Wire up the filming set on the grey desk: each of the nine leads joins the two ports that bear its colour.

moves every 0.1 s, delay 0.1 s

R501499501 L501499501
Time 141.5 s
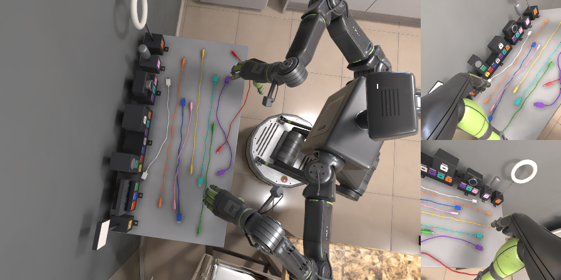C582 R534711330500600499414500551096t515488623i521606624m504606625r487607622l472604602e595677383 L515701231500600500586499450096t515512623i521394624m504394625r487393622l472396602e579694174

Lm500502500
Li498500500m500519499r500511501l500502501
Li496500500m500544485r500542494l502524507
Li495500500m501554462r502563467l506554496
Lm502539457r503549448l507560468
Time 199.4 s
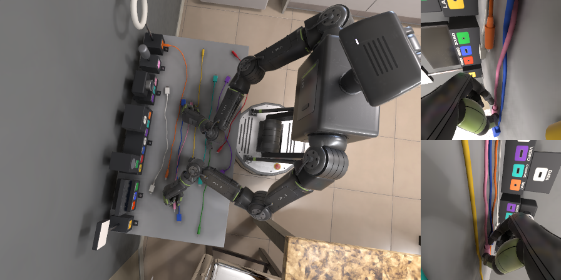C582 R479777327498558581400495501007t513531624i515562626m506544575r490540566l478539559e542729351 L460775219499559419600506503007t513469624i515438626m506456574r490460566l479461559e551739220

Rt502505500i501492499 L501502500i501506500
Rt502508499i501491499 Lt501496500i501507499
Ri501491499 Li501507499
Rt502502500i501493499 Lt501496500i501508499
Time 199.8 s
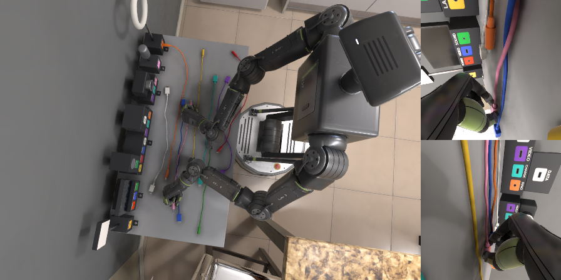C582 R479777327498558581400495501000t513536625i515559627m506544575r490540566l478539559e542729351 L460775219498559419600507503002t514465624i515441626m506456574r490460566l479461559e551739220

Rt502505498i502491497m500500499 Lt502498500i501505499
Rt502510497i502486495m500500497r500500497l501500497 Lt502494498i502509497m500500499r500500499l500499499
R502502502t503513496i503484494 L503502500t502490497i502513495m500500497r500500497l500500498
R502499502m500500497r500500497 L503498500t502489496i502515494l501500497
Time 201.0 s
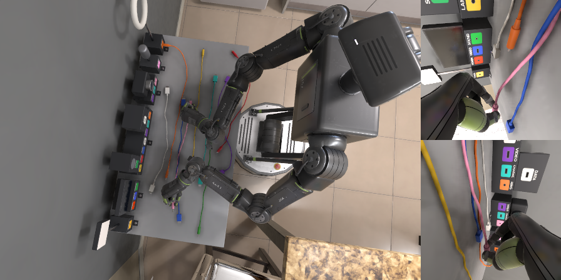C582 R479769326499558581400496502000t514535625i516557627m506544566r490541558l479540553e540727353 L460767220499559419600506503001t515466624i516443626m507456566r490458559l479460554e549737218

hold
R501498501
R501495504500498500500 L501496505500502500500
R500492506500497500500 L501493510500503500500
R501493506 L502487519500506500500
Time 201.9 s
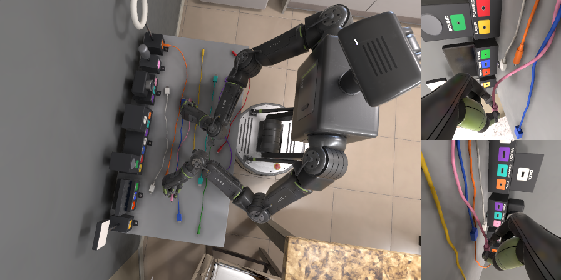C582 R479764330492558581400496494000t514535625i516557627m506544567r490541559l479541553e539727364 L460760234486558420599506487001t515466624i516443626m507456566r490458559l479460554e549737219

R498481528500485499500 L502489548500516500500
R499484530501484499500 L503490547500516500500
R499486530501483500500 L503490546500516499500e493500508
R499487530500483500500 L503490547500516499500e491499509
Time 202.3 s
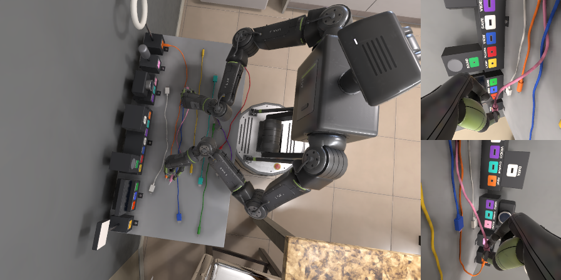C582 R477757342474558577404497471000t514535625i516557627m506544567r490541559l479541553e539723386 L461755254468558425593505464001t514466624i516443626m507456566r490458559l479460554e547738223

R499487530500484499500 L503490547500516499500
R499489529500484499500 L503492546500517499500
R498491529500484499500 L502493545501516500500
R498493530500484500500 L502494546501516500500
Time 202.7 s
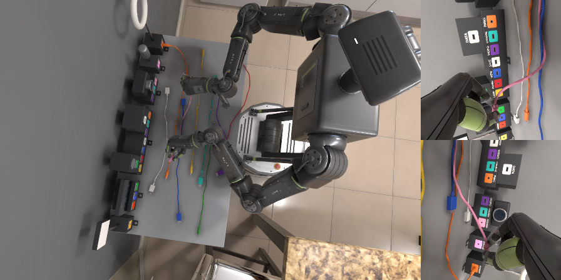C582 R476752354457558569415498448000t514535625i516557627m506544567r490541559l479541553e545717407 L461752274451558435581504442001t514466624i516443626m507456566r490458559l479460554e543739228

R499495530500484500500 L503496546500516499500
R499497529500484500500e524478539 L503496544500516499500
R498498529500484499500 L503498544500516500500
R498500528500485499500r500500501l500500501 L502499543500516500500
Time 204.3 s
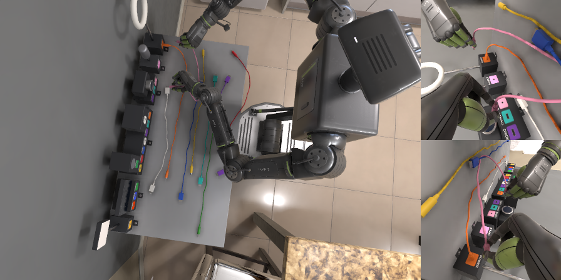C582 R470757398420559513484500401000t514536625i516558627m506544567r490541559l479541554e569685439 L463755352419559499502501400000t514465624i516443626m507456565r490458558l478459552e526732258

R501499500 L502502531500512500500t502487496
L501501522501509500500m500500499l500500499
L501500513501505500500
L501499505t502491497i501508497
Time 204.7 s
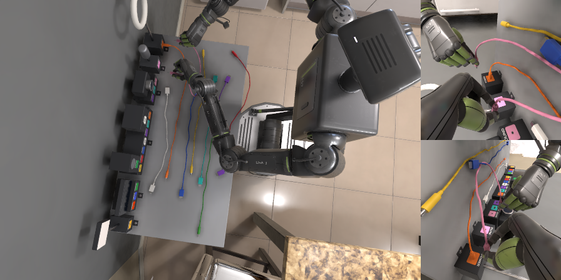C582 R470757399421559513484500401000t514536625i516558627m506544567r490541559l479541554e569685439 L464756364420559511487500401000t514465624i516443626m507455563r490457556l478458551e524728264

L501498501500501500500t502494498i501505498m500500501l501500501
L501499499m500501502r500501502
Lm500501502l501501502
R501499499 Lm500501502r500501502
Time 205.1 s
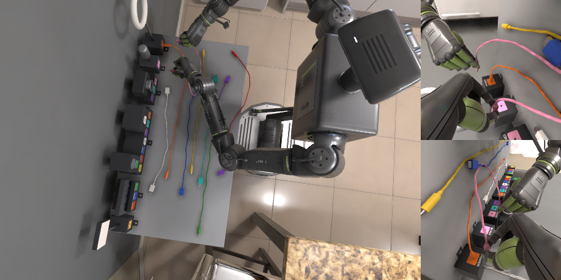C582 R470757398421559513484501401000t514536625i516558627m506544567r490541559l479541554e569685439 L464756365420559512486500401001t514465624i516443626m507456565r490458557l478459552e523728264

hold
L501499498
L501499497
hold
hold
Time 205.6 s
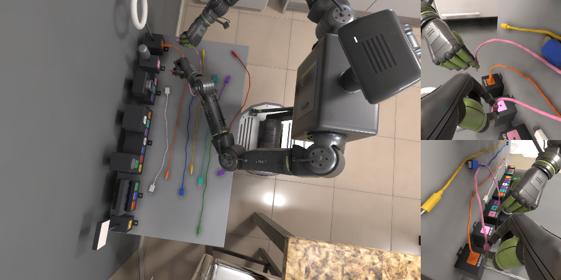C582 R470757399421559513484500401000t514536625i516558627m506544567r490541559l479541554e569685439 L464756365420559512486500401001t514465624i516443626m507456566r490458559l478460553e523728264

hold
R499496496500499500500 L499498496
R497493492 L496496492501499499500
R495489484499499500500 L490494485501498499500
R492487477497498500500 L485495479501497499500
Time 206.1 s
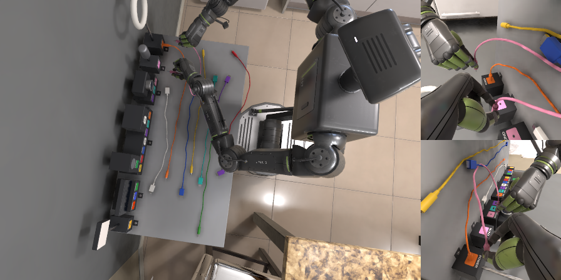C582 R469755397420559512485500401000t514536625i516558627m506544567r490541559l479541554e567683438 L462756363420559511487501401001t514465624i516443626m507456566r490458559l478460553e523727261

R488491472497497500500 L482505478501496499500
R485500472497498499500 L481517480501496499500
R488512481498499499500 L485523487
R491519493 L490523494500499500500
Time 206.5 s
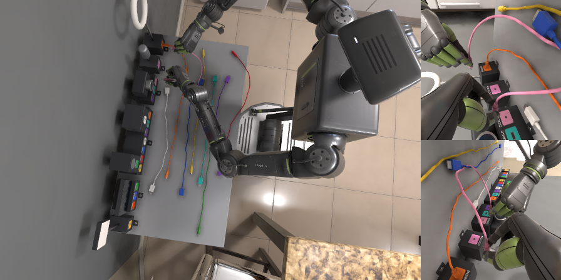C582 R463754385421561507488496401000t514536625i516558627m506544567r490541559l479541554e559685434 L454760355421561508492502400001t514465624i516443626m507456566r490458559l478460553e523727258

R496517499 L496518499
R498510500 L499511501
R499504500 L500504499
hold
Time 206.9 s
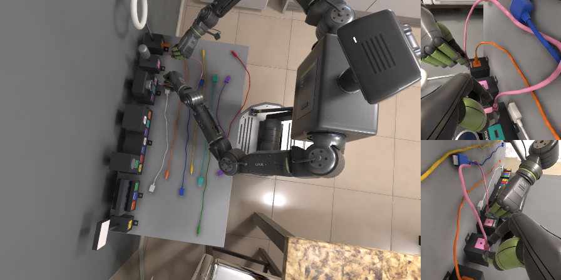C582 R461761385421561507488496401000t514536625i516558627m506544567r490541559l479541554e558690432 L452767355421561508492502400001t514465624i516443626m507456566r490458559l478460553e524728260

L501499498
hold
hold
hold
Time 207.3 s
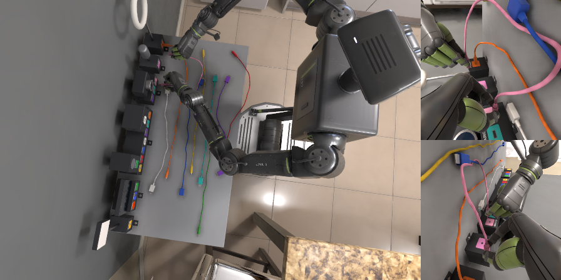C582 R461761385421561506489496401000t514536625i516558627m506544567r490541559l479541554e558690432 L451767354421561508492502400001t514465624i516443626m507456566r490458559l478460553e524728260

R501498498
R501498497
hold
hold
hold
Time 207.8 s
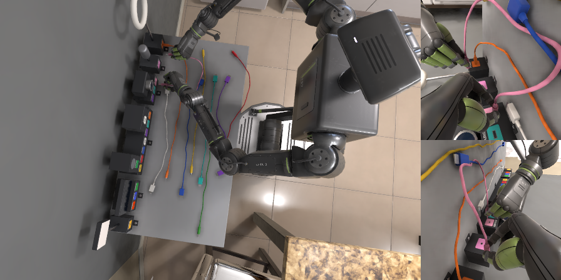C582 R461761384421561506489496401000t514536625i516558627m506544567r490541559l479541554e558690432 L451767354421561508492502400001t514465624i516443626m507456566r490458559l478460553e524728260

hold
L500497500500501501500
L499495501501501503500
L499494502501502504500
L500495503501502504500
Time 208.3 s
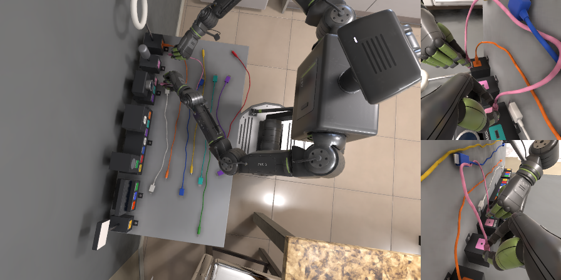C582 R461761384421561506489496401000t514536625i516558627m506544567r490541559l479541554e558690432 L451766355419558509490502401001t514465624i516443626m507456566r490458559l478460553e524728261

L499496501
L500498500500500501500
L501498499
hold
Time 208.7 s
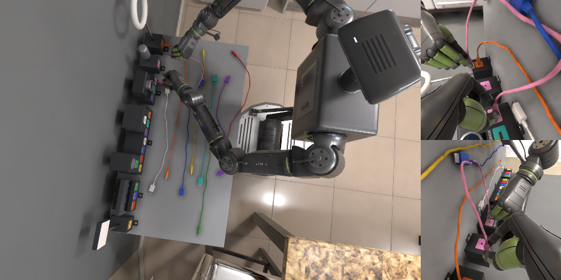C582 R461761384421561506489496401000t514536625i516558627m506544567r490541559l479541554e558690432 L450765356418556510489502401001t514465624i516443626m507456566r490458559l478460553e524728261

Lt501492498i501508498l500500501
L500499499500500499500t501491498l501500500
L499499499i501509498m500499499r500499499l500499499
L497498499500500499500i501509497m500499498r500499498
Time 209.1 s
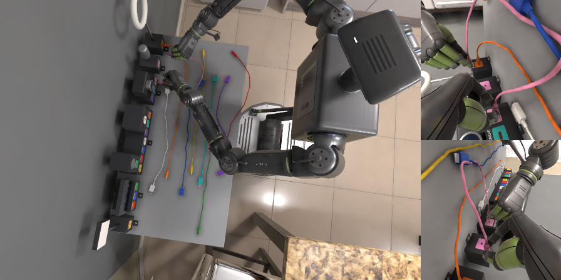C582 R461761384421561506489496401000t514536625i516558627m506544567r490541559l479541554e558690432 L450765356418557510489502401000t514464624i516443626m507456566r490458559l479459553e523728261

L496499499
L495498500
L497498500
L498499499
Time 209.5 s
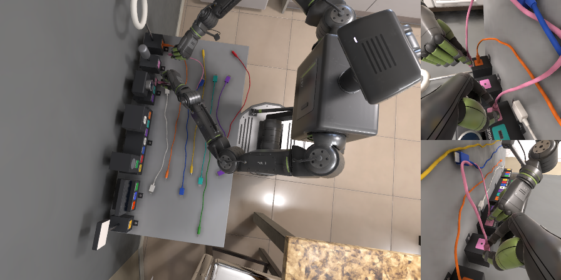C582 R461761384421561506489496401000t514536625i516558627m506544567r490541559l479541554e558690432 L448765356419557510489502401001t515465624i516443626m507455564r490457557l478459552e522726262

Lt501489496i501510497m500500499r500500499l500500499
Lt501487495i502511496
Lt501485495i502513495m500500499
Lt502482493i503518493
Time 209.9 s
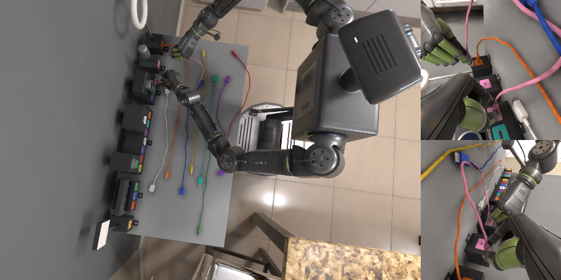C582 R461761384421561506489496401000t514536625i516558627m506544567r490541559l479541554e558690432 L448766356419557510489502401000t515464624i516443626m507455564r490457556l478459551e522726262

L497498499t503474489i505525489
L495498499
L495498498500500500500t503474489i505526488
L495498498m500500499r500499499
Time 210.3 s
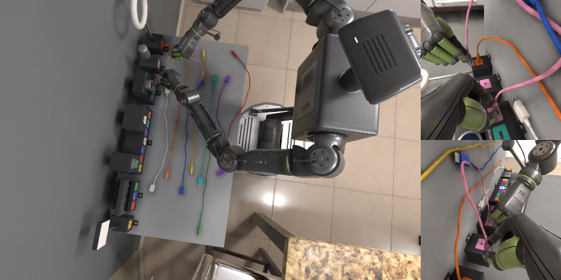C582 R461760384421560507489496401000t514536625i516558627m506544567r490541559l479541554e558690432 L448765357419558510489502401000t515464624i516444626m507455563r490457556l478459551e521725263

L493498497499500500500
L493499497498500500500
L493499496498500501500
L492499496
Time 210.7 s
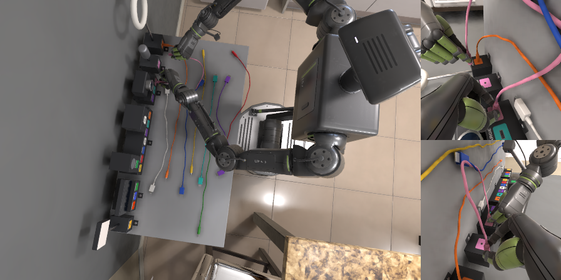C582 R461760384421560506489496401000t514536625i516558627m506544567r490541559l479541554e558690432 L446765357419558510488500401000t516464624i516444626m507455563r490457556l478459551e520723264

L491498496499500501500
L491498496
L491499495499500501500
L490500495t500475489
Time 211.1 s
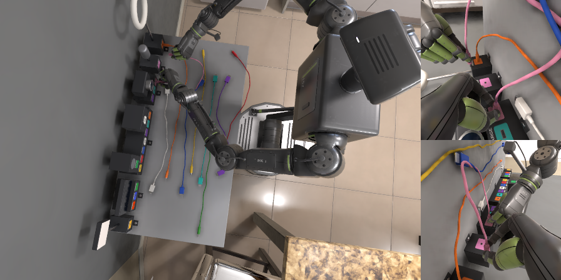C582 R461760384421560506489496401000t514536625i516558627m506544567r490541559l479541554e557690431 L446765357419558510487499401000t517463624i516444626m507455563r490457556l478459551e519722264

L489499495499500501500t501475490i505527487
L489499495
hold
L492500497501498501500
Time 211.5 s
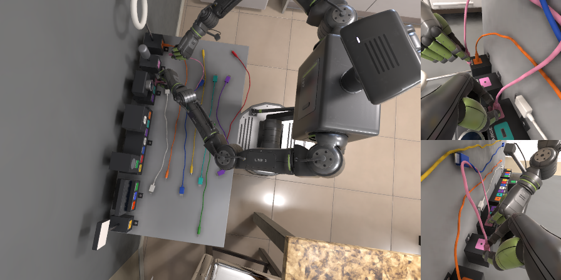C582 R461760384421560506489496401000t514536625i516558627m506544567r490541559l479541554e557690431 L445765357419558510486499401000t517464624i516444626m507455563r490457556l478459551e518720265

L498500497502497500500
L501500498503497500500
L501500498
L501500498
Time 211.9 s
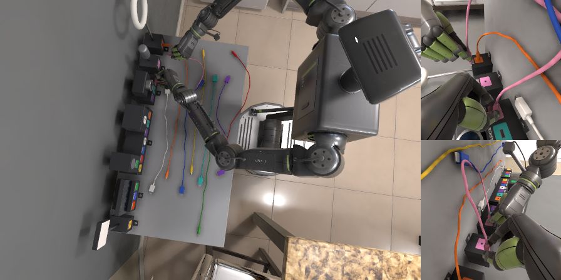C582 R460761384421561506489496401000t514536625i516558627m506544567r490541559l479541554e557690431 L445765357419558510489502401000t515464624i516445626m507455563r490457556l478459551e520724264

hold
hold
L500499498t502486496i503514495
L500497498t501500500i500501500
L502493498t500502500i499498500
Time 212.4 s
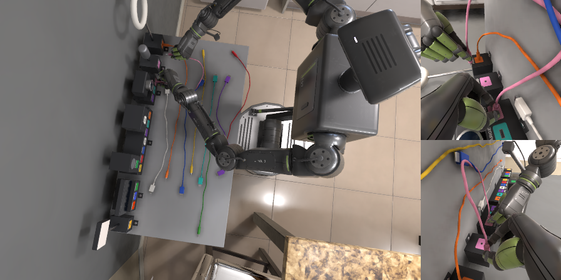C582 R461761385421561506489496401000t514536625i516558627m506544567r490541559l479541554e558690432 L445765357419558510490502401000t516465625i517444626m507455563r490457556l478459551e520724264

R501499498 L505488497t500504499i499497499
R500499495 L510481490t499505500i499494499m500500502r500501502l500500501
R498500490 L515477482t499503500i499495500m500503504r500504504l501501504
R494502483 L515478475m500501507r500501505l500501503
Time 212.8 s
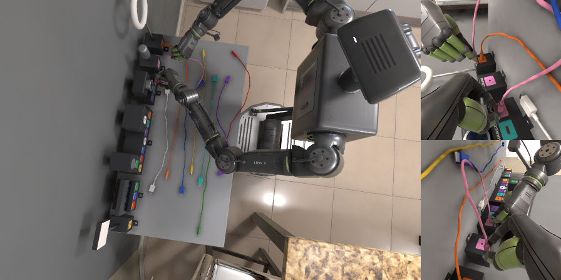C582 R460761384421561506489496401000t514536625i516558627m506544567r490541559l479541554e557691431 L448759354419558509490502401007t515469624i516439625m507455564r490458557l478459552e520724257

R491505478 L514482472m500500504r500501503l501502505
R490510481 L510487477m500500503r500499504l500500503
R491513487 L507492485m499500502l500500503e499494483
R494512494 L504496493t500499500r500500503l500500502e498495492
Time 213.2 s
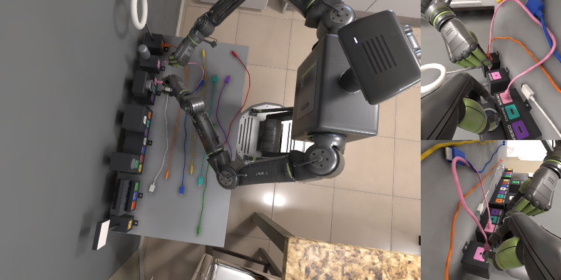C582 R456765376421561507488496401000t514536625i516558627m506544567r490541559l479541554e552696426 L453753344419558510490502401007t515470624i515437626m507457569r490459562l478460557e521723246

R496509498 Lm500500502e499498498
Lm500500502r500500502l501500501
Lm500500502r500501501l501500501
Lm500500502r500501501
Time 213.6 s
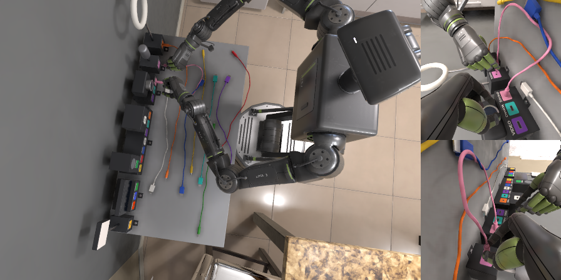C582 R454768375421561506489496401000t514536625i516558627m506544567r490541559l479541554e551698424 L453753343419558509490502401006t515469624i515437626m506457572r490459565l478460559e521723245

Lm500500502
Rt501509497i502490497 Lm500499502
R498500500500500501500t501510497m500500499r500501499l500500499
R495500500500501502500t501511497i502489497m500500498
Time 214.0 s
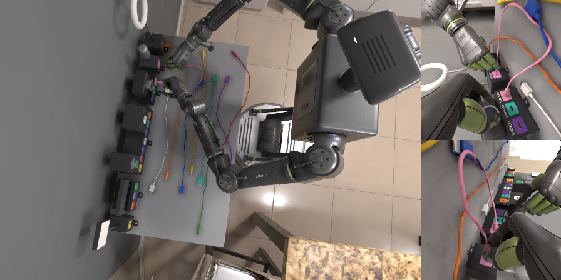C582 R454768375420560507489496401000t513536625i516557627m506544567r490542559l479541554e551698424 L453753343419558509490502401007t515469624i515437626m506457574r490460566l479460559e521723245

R495500500r500501498l500501499
R495498499m500501498l500501499
R495498499
R496498499
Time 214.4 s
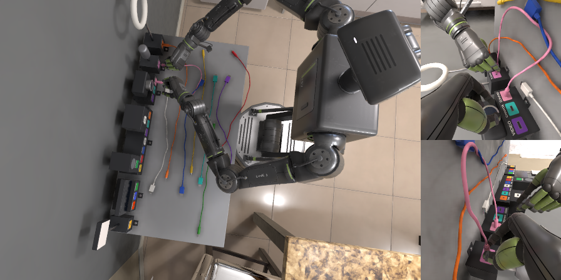C582 R451768376420559507488495401000t513536625i516557627m506545564r490542557l478542552e549699423 L453753343419558509490502401007t515469624i515437626m506456574r490460566l479460559e521723245

hold
R499498500t503512496i502488496m500500499l500500499
Rt503514495i502486495r500501499
Rt503516494i502485494
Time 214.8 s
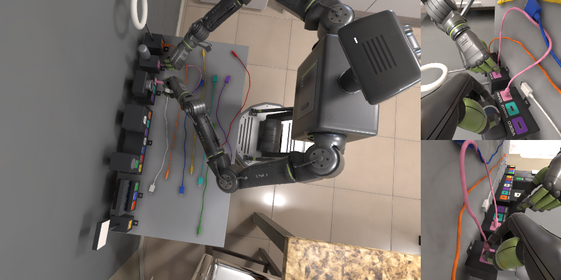C582 R451768376420559507488495401000t514536625i517557627m506545563r490543557l478542551e549699422 L453753343419558509490502401007t515469624i515437626m506456574r490460566l479460559e521723245

Rt503520493i502481492
R498498500t504527488i504473487
R497498500500501499500t504528488
R496497500500502498500t505528488i505473487
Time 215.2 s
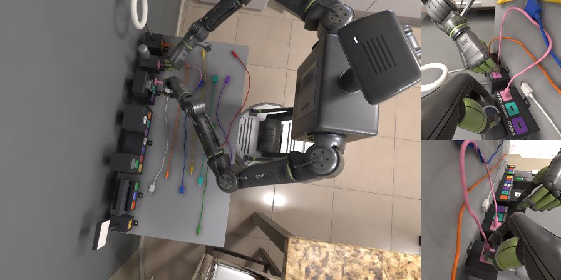C582 R451768376420560507487495401000t513537624i516557626m506545563r490543556l478542551e548699422 L453752343419558509490502401007t515469624i515437626m506456574r490460566l479460559e521723245

R495497500
R495498500500501499500
R495498501
R494498501501500500500
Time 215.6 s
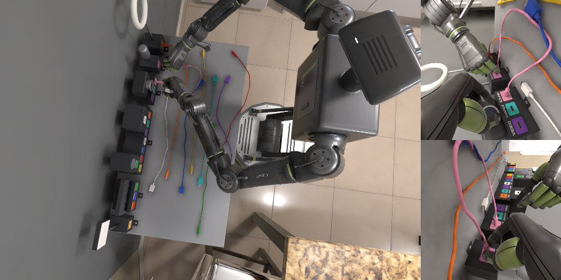C582 R449768376422562508486495401000t514537624i517556626m506545563r490543556l478542551e547697421 L453753343419558509490502401007t515469624i515437626m506456574r490460566l479460559e521723245

R494498502502499501500
R494497502502499501500
R493497502
R492497502502500500500
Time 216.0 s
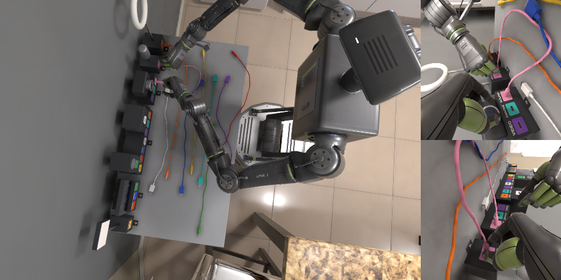C582 R449768376422562508488497401000t514537624i517556626m506545563r490543556l478542551e546696420 L454752343419558509490502401007t515469624i515437626m506456574r490460566l479460559e521723245

R491497503
R491497503
R491498503t503527488i504472486m500500499
R490497503502500502500
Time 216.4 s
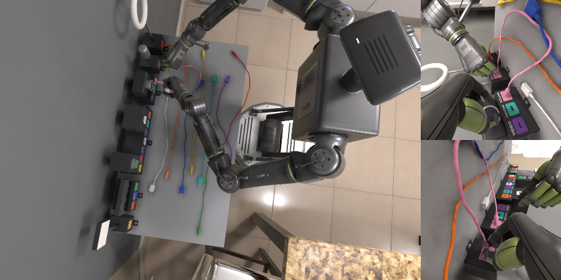C582 R448768376422562508488498401000t516537624i517556626m506545563r490543556l478542551e545695419 L454752343419558509490502401007t515469624i515437626m506456574r490460566l479460559e521723245

R490497504
R490497504501501501500
R494499502499502500500
R498499501497503501500
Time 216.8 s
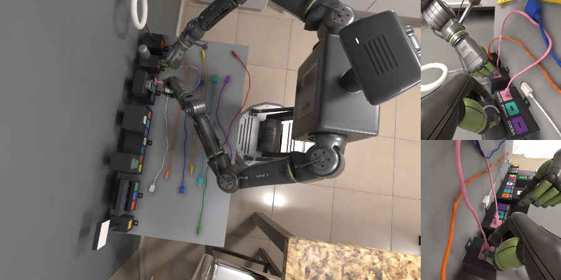C582 R447768376422562508488498401000t516537624i517556626m506545562r490543556l478542551e544695419 L454752343419558509490502401007t515469624i515437626m506456574r490460566l479460559e521723245

R501500500497503501500
R501500500
R501500500499500500500
hold
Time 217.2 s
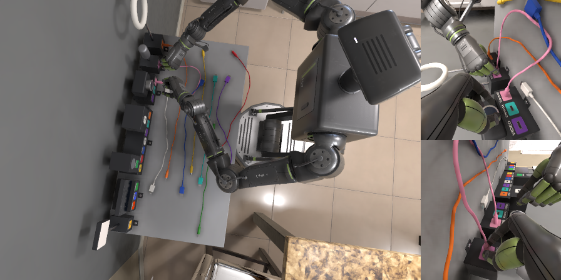C582 R448768376422562508486495401000t514537624i517556626m506545562r490543556l478542551e546697420 L453753343419558509490502401007t515469624i515437626m506456574r490460566l479460559e521723245

hold
R500499499t504521492i503478491 L503498497500499500500t500506500i500494500
R500497499t501507498i501492498 L504498494500497500500t500509500i500492500
R502493499t500499500i500501500 L508498489500493500500t500507500
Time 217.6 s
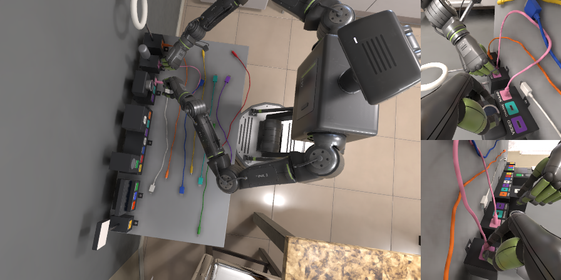C582 R448768376422562508486495401000t514536624i517557627m506545562r490543556l478542551e546697420 L454752342419558508492502400014t515474624i515433626m506456575r490460566l479460559e522724244

R505487499t500497500i500503500 L511497483500489500500
R510477498500501501500t500495499i500504499 L514495478500486500500
R516471498501503500500t500495500i499506499m500499505r500498503l501498502 L517494474499484500500
R522472499501507500500t501497500i499504499m500499504r500499503l500499503 L518494473499483500500
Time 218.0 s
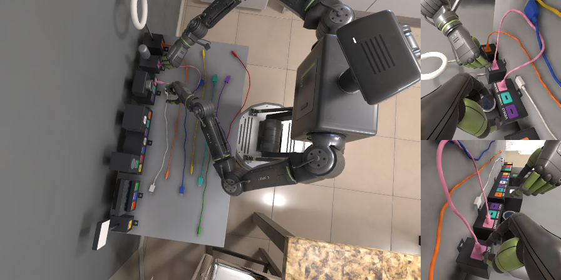C582 R451760376422561509484495401006t514532624i517561626m506545564r490543557l478541552e549692425 L459751332419558492512502401019t515477624i515430626m506456575r490460566l479460559e528731241

R527475501501513500500i499502500m500499507r500498506l501498505 L517494472499482500500
R529482502501516500500i499500500r500500504l500500504 L516495472499481500500
R528486503501518500500m500501504r500500504 L516495473499482500500
R528489504501519500500m500501503r500500502l500500502 L516495473499482500500
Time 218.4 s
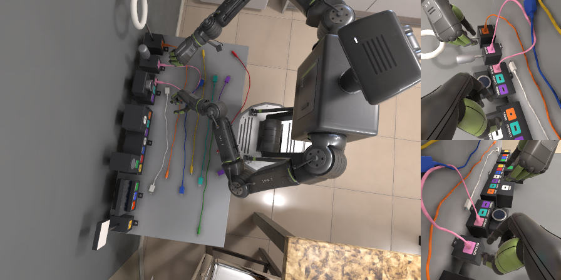C582 R463752377426561527463496407008t515531624i515563626m507544570r490541563l478540557e561696433 L466749319424559471538502407019t515477624i515430626m506456575r490460566l479460559e534736240

R528490504501519500500m500500502r500500502 L515496473498482500500
R527490503502519500500m500500502 L516496473499482499500
R527490503502519500500r500499501l501500501 L516496472499482499500
R527492504502519500500m500500502r500499501 L515497472499482500500
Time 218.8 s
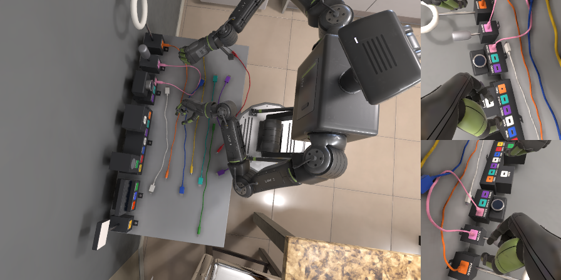C582 R475747380436560548438498421008t515531624i515563625m507544573r490541565l478539558e566701434 L473747306436559451561501421019t515477624i515430626m506456575r490460566l479460559e538740240

R527493504502519500500r500499501l501500501 L515497472499482500500
R527493504502519500500 L515497472499482500500
R526494504501519500500 L515497473499482500500
R523495503501517499500 L513497476499484500500
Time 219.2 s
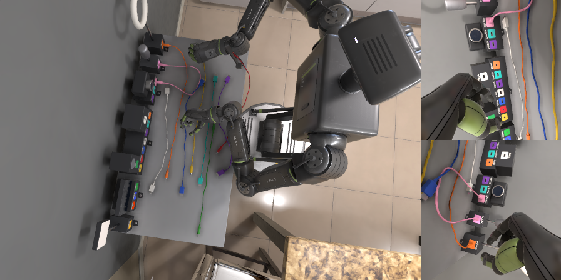C582 R488745382452560565419498441008t515531624i515563625m507544574r490540566l479539559e565705432 L479746293451559436580501440019t515477624i515430626m506456575r490460566l479460559e542743241

R519495502502514499500 L510498481499488499500
R514497502502510499500 L507498486499491499500
R509498501501506500500 L505498491499494500500
hold
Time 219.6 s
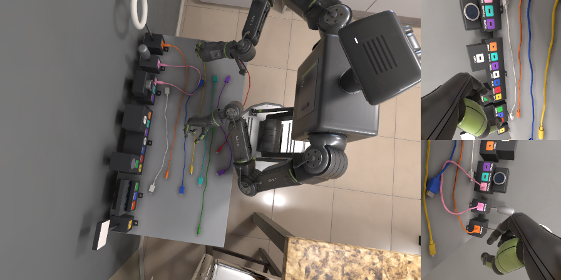C582 R494743384463559572411500455008t515531624i515563625m507544574r490540566l479539559e563707430 L483746287461559429588500452019t515477624i515430626m506456575r490460566l479460559e543744241

hold
hold
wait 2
B500501500
B502508500
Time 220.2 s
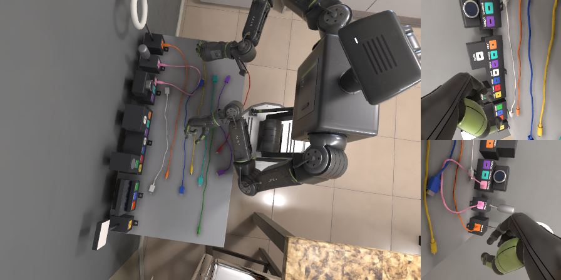C582 R494743384464559572411500455008t515531624i515563625m507544574r490540566l479539559e563707429 L483746287462559429588500453019t515477624i515430626m506456575r490460566l479460559e543744241

B504521500
B507536500
B510548500
B512554499
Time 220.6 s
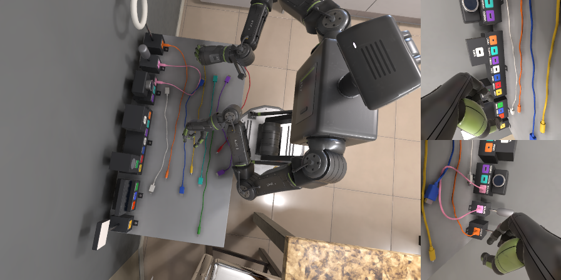C582 R491744374463559572411500455008t515531624i515563625m507544574r490540566l479539559e557708416 L479746277461558428588500453019t515477624i515430626m506456575r490460566l479460559e538744227

B512555499
R502499503500501500500 B511552500
B509544500
B506532500
